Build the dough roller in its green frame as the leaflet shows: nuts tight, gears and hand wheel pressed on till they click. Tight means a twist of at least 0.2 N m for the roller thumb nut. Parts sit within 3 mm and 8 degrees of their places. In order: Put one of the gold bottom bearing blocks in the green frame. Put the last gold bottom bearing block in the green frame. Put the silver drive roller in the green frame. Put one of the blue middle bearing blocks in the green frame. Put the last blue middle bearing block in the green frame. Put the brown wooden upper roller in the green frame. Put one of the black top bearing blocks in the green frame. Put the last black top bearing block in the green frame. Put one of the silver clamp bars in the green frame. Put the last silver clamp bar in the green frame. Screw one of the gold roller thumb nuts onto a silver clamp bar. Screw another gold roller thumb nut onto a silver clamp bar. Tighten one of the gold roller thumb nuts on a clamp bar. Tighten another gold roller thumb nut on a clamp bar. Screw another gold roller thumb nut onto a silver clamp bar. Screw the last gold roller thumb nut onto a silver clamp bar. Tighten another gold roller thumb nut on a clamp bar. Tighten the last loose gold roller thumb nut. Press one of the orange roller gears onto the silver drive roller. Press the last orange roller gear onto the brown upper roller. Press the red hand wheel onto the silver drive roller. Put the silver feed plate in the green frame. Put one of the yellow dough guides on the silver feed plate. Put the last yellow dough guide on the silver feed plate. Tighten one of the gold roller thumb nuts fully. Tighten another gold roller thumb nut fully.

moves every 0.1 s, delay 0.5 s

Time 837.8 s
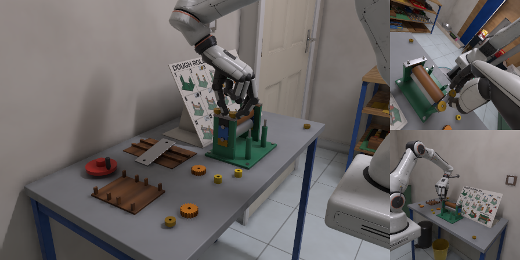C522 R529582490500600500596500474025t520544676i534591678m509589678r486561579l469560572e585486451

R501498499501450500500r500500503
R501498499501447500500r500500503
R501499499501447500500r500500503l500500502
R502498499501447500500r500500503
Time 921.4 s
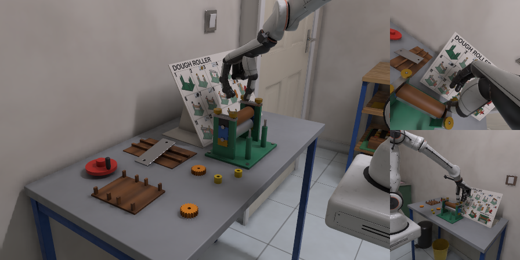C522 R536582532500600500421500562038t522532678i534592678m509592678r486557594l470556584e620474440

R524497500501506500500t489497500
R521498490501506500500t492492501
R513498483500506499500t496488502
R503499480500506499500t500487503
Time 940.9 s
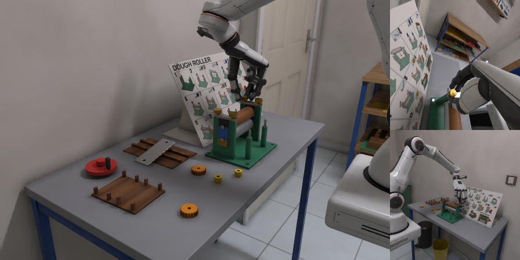C522 R543583532501600500589499546028t519542676i534591678m509592678r486559583l469558575e594482454

R502498499500465501500l500500503
R502499499500458501500r500499502
R502498498501455501500l501500502
R502498498501454501500
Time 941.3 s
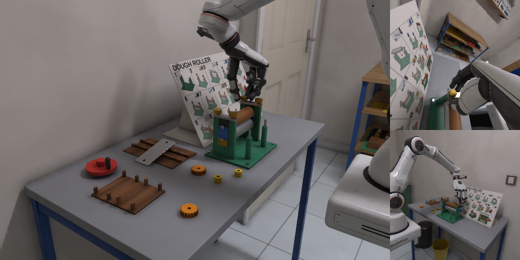C522 R543583532501600500587499550028t521542676i534591678m509591678r486558590l470556581e596481453

R502498498501454501500
R502498499501457501500t501502500i500498500m500497500
R502498500501467501500t501503500i500496500m500495500
R501498500501478502500
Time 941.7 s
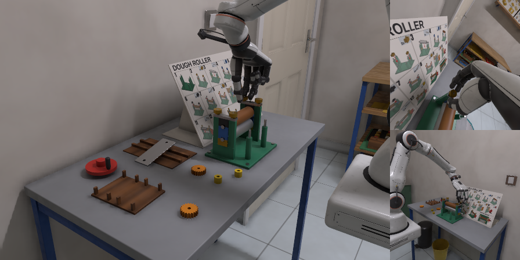C522 R543583532501600499548501588028t521542676i534591678m509591678r486558593l469556584e610475443

R501498500501490502500t500503501i500496501m501500500
Ri500496501m500501500
Rt500503500i500495500
R501500500500504500500t500506500i499498499
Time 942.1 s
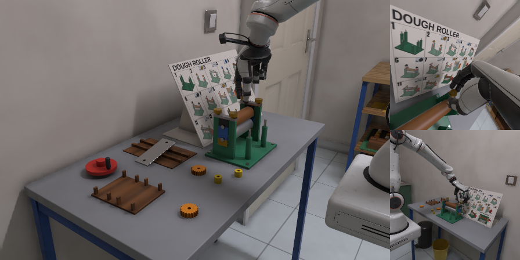C522 R544583531502600499484501599025t521543676i534590678m509589678r486557594l470556585e621473436

R501500500500511500500t500506499i499495499m500497499
R500500499500520500500t501515495i498490497m500492497r500500497l500500497
R500500500500531500500t503525491i497484495m500487495r500500496l501500496
R500500500500540500500t504529488i497482493m499485493r500500496l501501496
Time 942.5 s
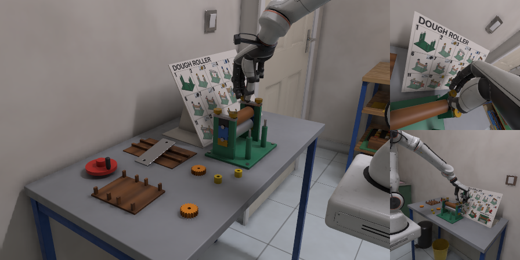C522 R544583531500600500471500596020t521546677i534586679m509589678r486557594l470556585e623473434

R500500501499543499500r500500496l501501496
R500499501499542499500t508528489i496485494r500500496
R501499501499536499500t512527490i496487495r500501496l501501497
R502499500499527499500t516527491i496489496m500485494r500501496l500501497
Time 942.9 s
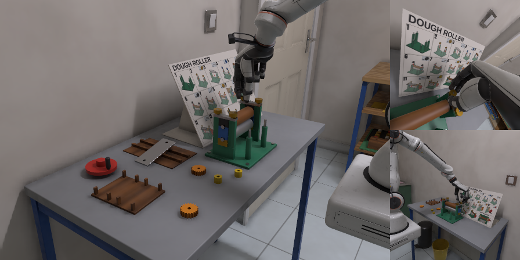C522 R543583531500600500493500600015t520549676i534584679m509588678r486557592l470556583e619473437

R503499499499515499500t519527490m499483493r500501496l500501497
hold
Rt520527490r499501497l500501497
hold
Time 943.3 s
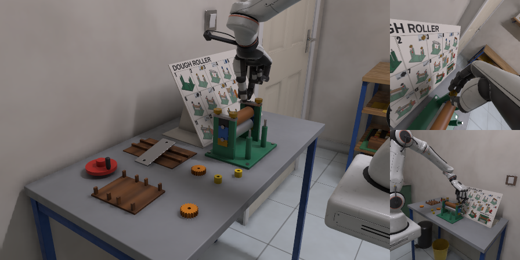C522 R542583531499600501552500585011t511552675i535579677m508588677r486557587l470557578e605477446

R504499499499504500500t521528490i496488495r499502498l500501498
R504499499499512500500
R504499499499519500500t522528489r500502499
R503499500499523500500
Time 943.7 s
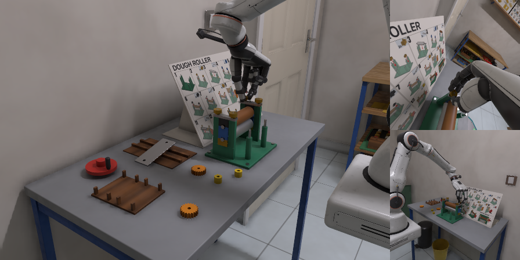C522 R542583532500600501567499575011t512552675i535579677m508588678r486558583l470558575e602478448

R504499499499522500500
R504500496498514500500t499521492i497489496m500480491r500501499
R503500495t491519493m500483493
Rm500485494
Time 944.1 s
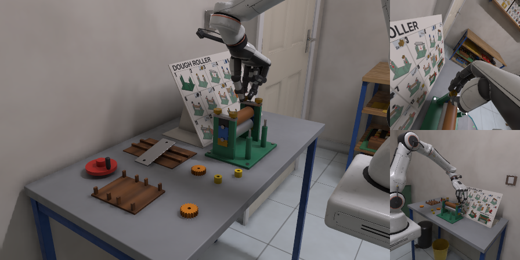C522 R542583532500600501574499567011t514551675i535579677m508588678r485560580l469559573e599479450

hold
Rt495518493m499484493
R503501494499501499500t493508497i498496498m499489495r500499502l501499502
R503501494499502499500t490492501i500508500m500499498r500497509l501497508
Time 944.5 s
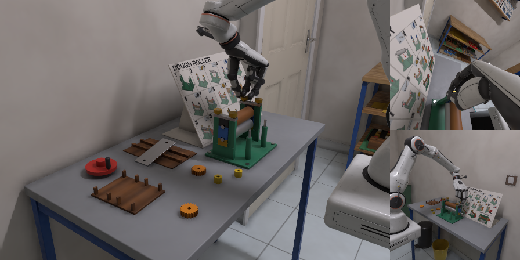C522 R543583533500600501588500548000t534560673i533576676m509587678r486561580l469559572e595482454

Rt488482503i501513501m500504499r500499509l501498508
Rt487480503i501515501m500505499r500499506l500499505
Rt487484502r500500503l500500502
Rt496494501i500503501r500500503l500500502
Rt501500500r500500503l500500502
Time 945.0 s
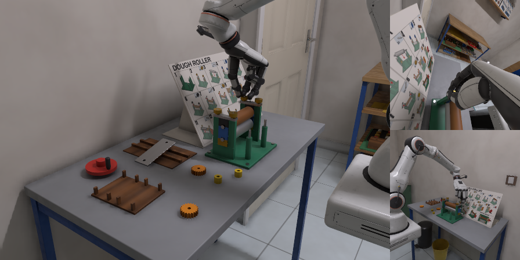C522 R543582533500600502588499547002t533560673i533577677m509588678r486560581l469559574e594482454

Rt502503500m500499500l500500502
R501499501t502503500r500499502
Rl501499501
Rl501499501
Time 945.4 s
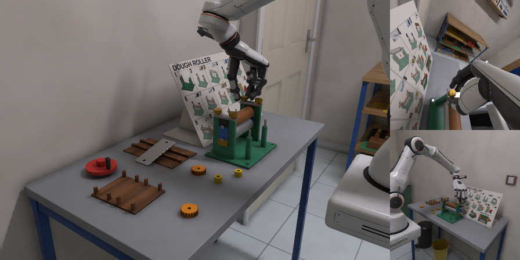C522 R543583531501600501589499546033t519538677i534593678m509593677r486559590l469557581e594482454

Rr500499501l501499501
hold
Rt500501500i500499500m500501501
R501500500500493501500m500499501
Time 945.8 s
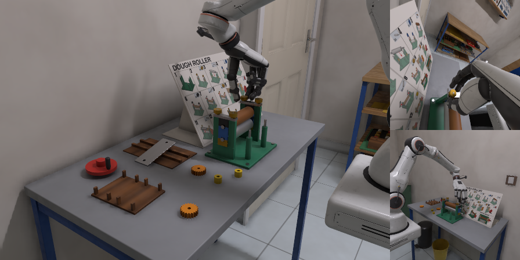C522 R543583532501600500589499546030t521541677i534592678m509592677r486558593l469556583e594483455

R501500499500482501500
R502499498500470500500
R502498499500460500500
R502498499501455500500
R502498498501454501500
R502498498501455501500
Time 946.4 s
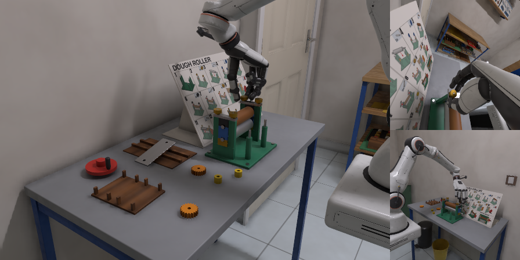C522 R543583532500600500585500553029t521542677i534591678m509592678r486557594l470555584e597481452

R502498499501455501500t500501500i500498500m500499500
R502498499501462501500t500505500i500493500m500494500
R502498499501472502500t500505500
R501498500501483502500t500505500i500493500m500494500
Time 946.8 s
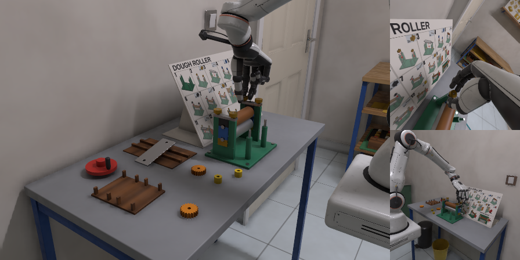C522 R543583532501600499540500592028t521542677i534591678m509591678r486557594l470555584e612475442

Rt500505499i499498499m500499499
R501499500500501501500t500508498i499495498m500496498r500500499
Rt501520494i498491497m500491496r500500496l500501497
R501499500500507500500t502529489i497485495m499485493l501501496
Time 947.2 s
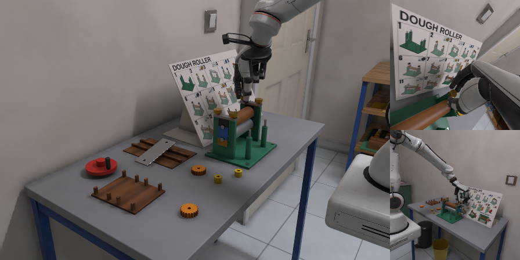C522 R543583531502600500480501598021t521545677i534587679m509587678r486557594l470555584e622473435

R501499500500515500500t502531488i497485495m499485493r500500496
R501499500500526500500i497485495m499484493r500500496l501501496
R501499501500537500500t504526491i497487496m500485494r500500496
R501499501500543499500t506528490i497487495m500483493r500501496l500501497
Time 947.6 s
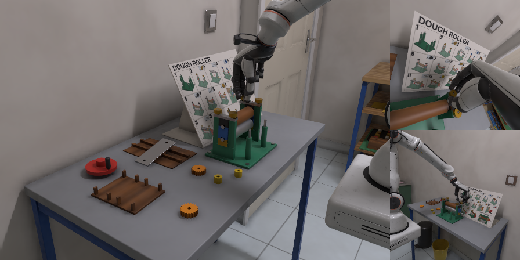C522 R543583531500600500472500596017t522547677i534584678m509586678r486557593l470555584e623473435

R502499501499544499500t509530489m499481492r500501496l500501497
R502500500499539499500m498480491r499501496l500501497
R501499500499532499500t509530489m498482491r499501496l500501497
R502499499499521499500
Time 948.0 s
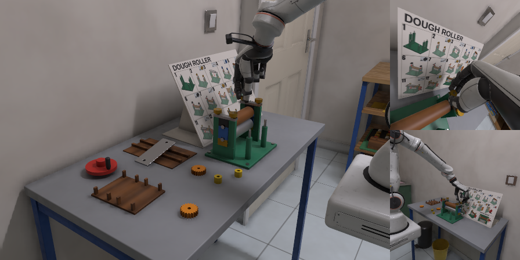C522 R543583531499600500500500600014t518548676i534582678m508586678r486557588l470557579e618474438

R502499499t514530489m500482491r500502498l500501498
hold
Rt516530489r500502498
hold
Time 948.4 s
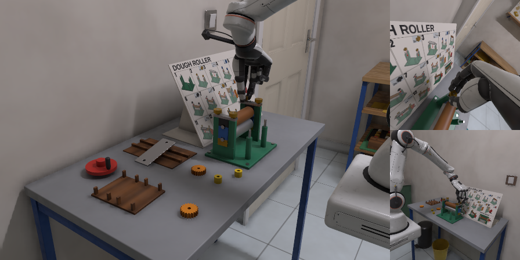C522 R543583532499600501557500582012t515549676i534579677m508586679r486558583l470558575e604477447

R502499499499507500500t517530489m498481491r499501499
R502499499499516500500
R502499500499521500500t519530489m499480491
R503499499499522500500
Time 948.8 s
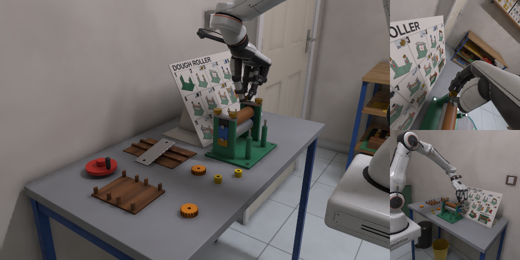C522 R543583532500600501567499574012t514550675i534579677m509586679r486560580l469559573e602478448

R504500498499517500500
R503499496498509500500t499523491m498476489
Rt494518493i498493498
hold
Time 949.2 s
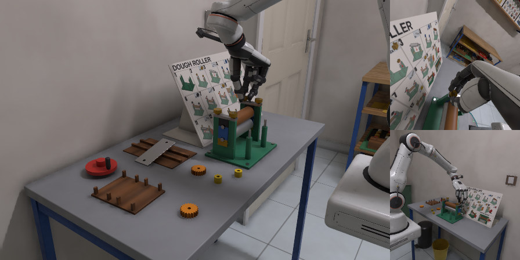C522 R542583532500600501577499564012t513549675i534578677m508587679r485560579l469559572e599479450

hold
Rt497509497i499497499m500489496
R502500494499502500500t501500500i500501500m501500500
Rt500499500m500501500
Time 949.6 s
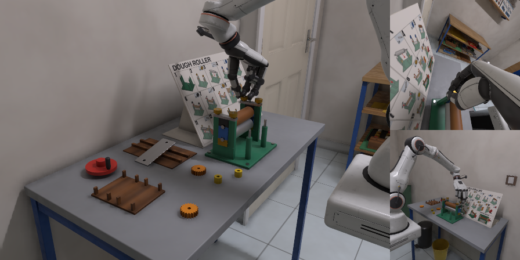C522 R543583533500600501588500548002t532558674i533576676m508586679r485560579l469559572e594482454

Rt500499499i500502499m500501499
Rt498498500i500500499m499501499
Rt498497500i499501499m500503500
Rt492489501i500509500m500506499r500497504l500500503
Rt488486502i500512500m501504499r500497509l501497507
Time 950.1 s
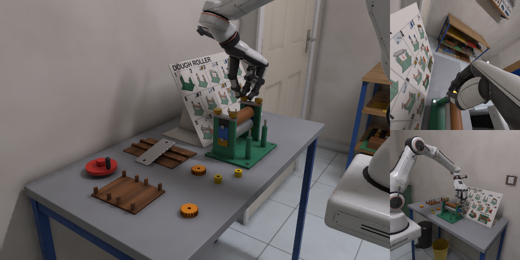C522 R543582533500600501589500546006t534556674i533578677m508588680r485560579l469559572e594482455

Rt486486502i500512501m501501499r501497509l501498505
Rt492493501i500505501r500500503l501498507
Rt498499501i500500501r500500503l501499506
R501498500t502502500i500497500r500500503l501498504
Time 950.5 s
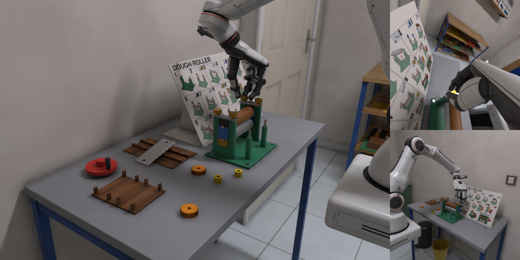C522 R543583532500600500589500546016t532551675i534584677m508592679r485560580l469559573e594482454

R501493500i500498500l500500502
R502487499r500500503l500500501
R505484497t500501500r500500503
R510484494
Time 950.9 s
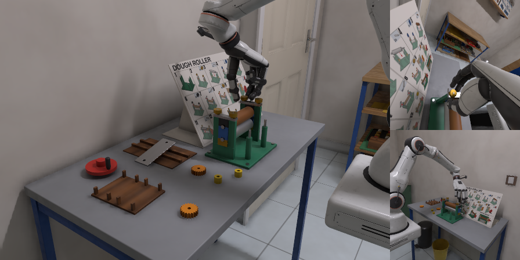C522 R543583532500600500589500546034t520538676i534594678m509593678r486557589l469556582e594482454

R519490488
R526497482
R523504484
R515508489
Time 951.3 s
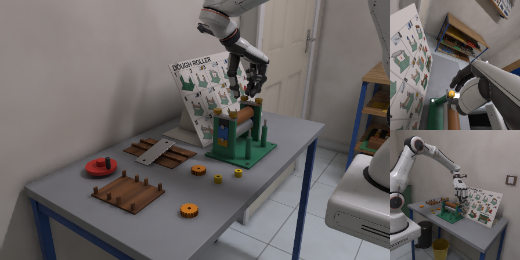C522 R544578531500600500589500546031t522540676i534592678m509593678r486557593l469556584e596481453

R507511495
R503511498
R501508500
R501504500
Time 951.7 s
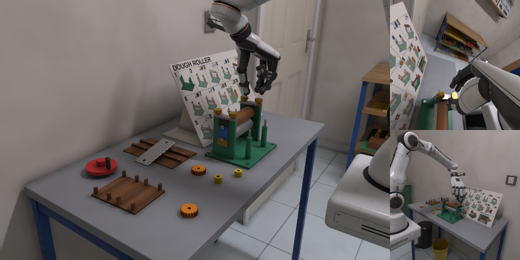C522 R552577525499600500589501546030t521541676i534592678m509593678r486557594l469556584e604477447

hold
hold
hold
hold
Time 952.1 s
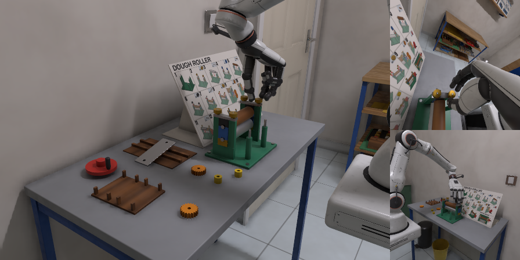C522 R554581524500600500589500546030t521541676i534592678m509593678r486557594l469556584e604477447

R500500500500488500500t500501500i500499500m500498500
R501500500500474500500t500503500r500500499
R502499498500461500500t500501500m500499500r500501500
R502498498501453500500
R502498498501450501500
R502498498501451501500
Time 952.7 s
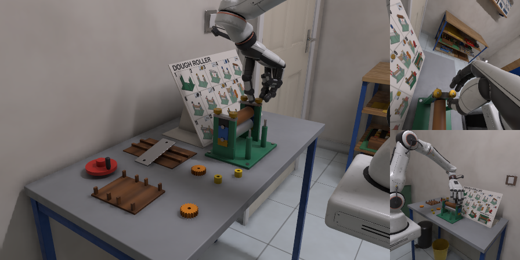C522 R554582524500600500588500548030t521541676i534592678m509593678r486557594l469556584e605477446

R502498499501457501500
R502498499501464501500
R501498499501468501500
R501498499501474502500
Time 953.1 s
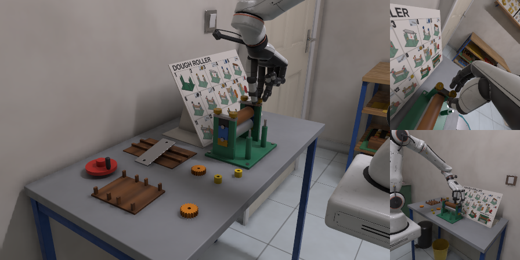C522 R554582524501600499544500590027t522542676i534591678m509591678r486557594l469556584e621473435

R501499500501478502500
R502499500500480501500
R501499501500482501500
R501498501500484501500
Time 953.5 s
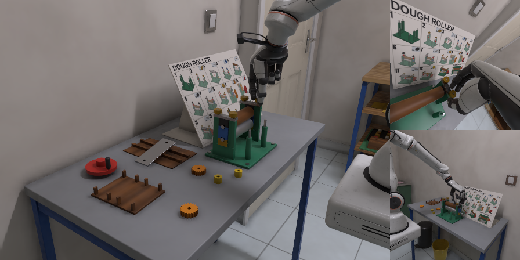C522 R555582523502600499484501599028t522542676i534591678m509591678r486558594l469556584e631473426

R501499501500484501500
R500499501500484501500
R500499501500484501500
R501499500500484501500
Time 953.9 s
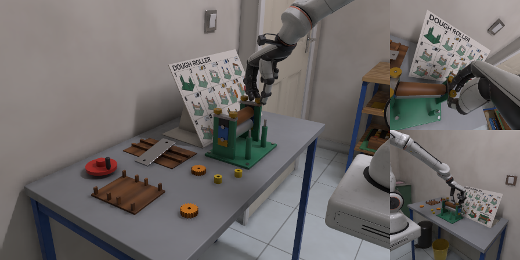C522 R555582523501600500452501588028t522542676i534591678m509591678r486558594l469556584e632473423

R501500500500482501500
R500500500500480500500
R500500500500477500500
R500500500499474501500
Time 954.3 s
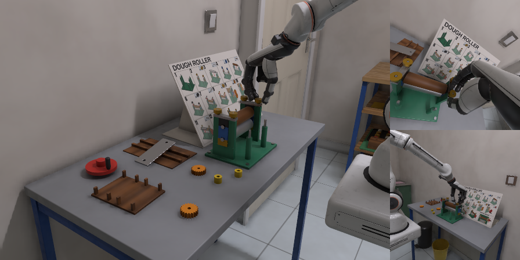C522 R555582523501600500432500574028t522542676i534591678m509591678r486558594l469556584e631473424

R500499501499472501500
R500500501499467500500
R501500500499462500500
R501501501499457500500
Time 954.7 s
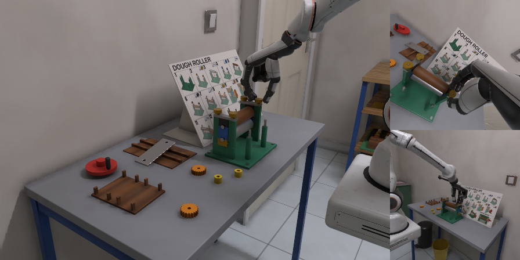C522 R554582523501600501414500551028t522542676i534591678m509591678r486558594l469556584e628473428

R501501501499452499500
R501501501498450499500
R501501500498451499500t500501500i500499500m500498500
R500501500498457498500t500504500i500496500m500495500
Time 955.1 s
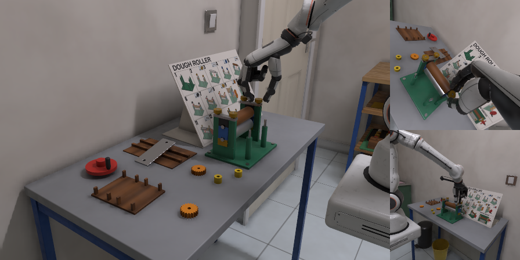C522 R554582523500600502400500507028t522542676i534591678m509591678r486558594l469556584e622474441

R500501500498466498500i500496500m500495500
R500500500498480498500t500504500i500496500m500495500r500499500
Rt499499500i500495500m500496500
Rt500505499i500498500m500498499r500500499
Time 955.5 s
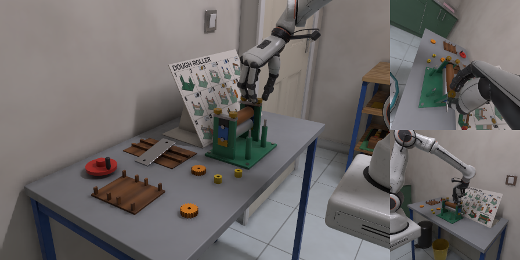C522 R554582524498600502420500439028t522542676i534591678m509591678r486558594l469556584e614479460

R501500499499503499500t501516495i499495498m500495497r500501496l501500497
R501500499500512499500t502526491i498491496m499491495r500500496l501501496
R501499498500523500500t502525491r500500496
R501499497500535501500t503525492i498488496m500490496r500500496l501501496
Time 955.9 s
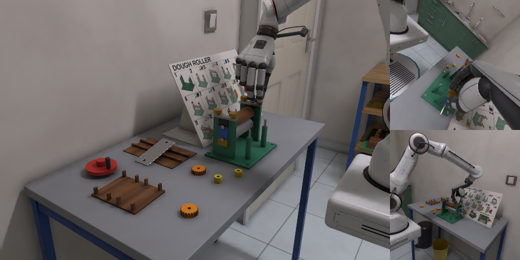C522 R554582524498600501452500412020t522545677i534587678m509585678r486557594l469556584e609483468

R500498497500545501500r500500496
R500498498501550501500t507524492r500501496l501501497
R500498498501551501500i497491497r499501496l500501497
R500498498501547501500t509523492r499501496l500501497
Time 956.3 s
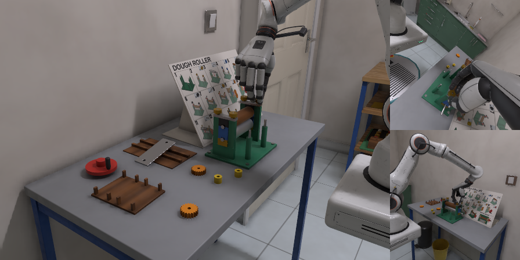C522 R554582524500600500442500419014t521548676i534585677m508583676r486557590l470556581e611481465

R500498498502543501500
R499498498502539501500t509522493i498492497m499491496r500501497l500501497
R499498498502532501500t509521493
R500498499502528501500r500502498l500501498
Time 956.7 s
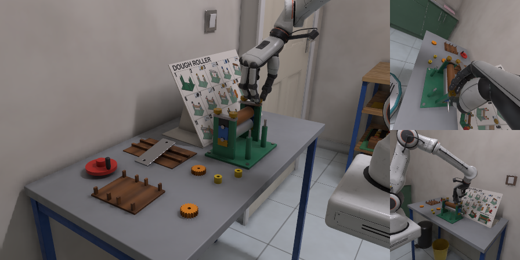C522 R555582524501600499404501472013t517548676i534583677m509583677r486558585l470558577e620475448

R500498499502525501500t510521493
R499498499501523500500r499502499
R499499500501520500500
R500499500501518500500
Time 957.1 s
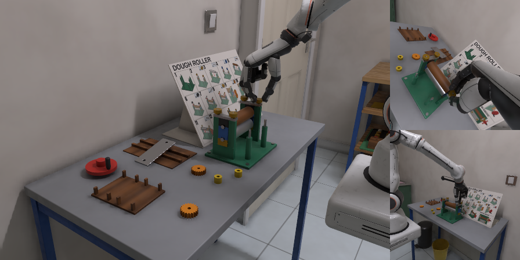C522 R555582524501600499405501533013t518549675i534583677m509583677r486559581l469559573e626473432

R500498500501517500500t510522493i498491497m500489496
R500499500501517500500
R499499500501516501500
R499499500501516500500
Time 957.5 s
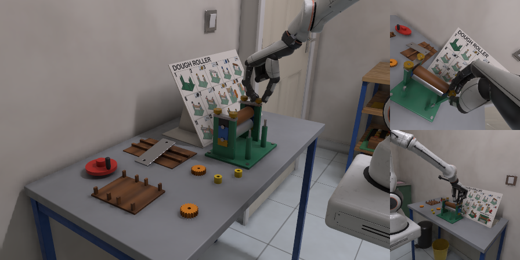C522 R555582523501600499423501564013t519549675i534584677m509584677r486560580l469560572e630473425

R499499500501517500500t509520493m499489495
R499499500501518500500
R499499500500519500500t508519494
R499499500500522500500
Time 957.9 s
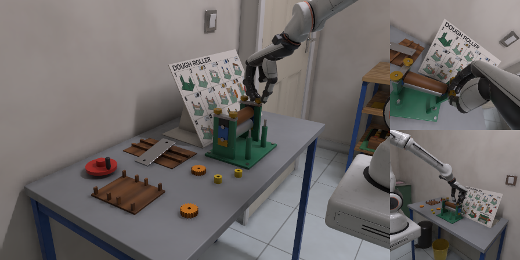C522 R555582523500600499441501581013t520550675i534584677m509584678r485561580l469560572e632473423

R499499500500527500500
R499499501501532500500
R499499501501537499500
R499500501500544499500
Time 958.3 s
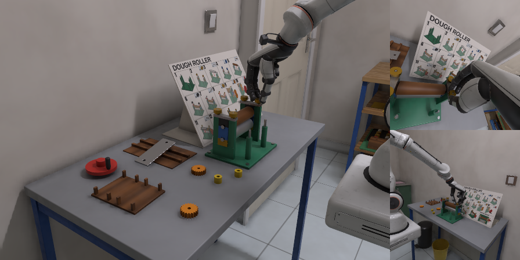C522 R555582523500600500463500593013t521550675i534584677m508584677r485561580l469560572e632473424

R499500502500549499500
R499500502500551499500
R500500502499551499500
R500501502499551499500
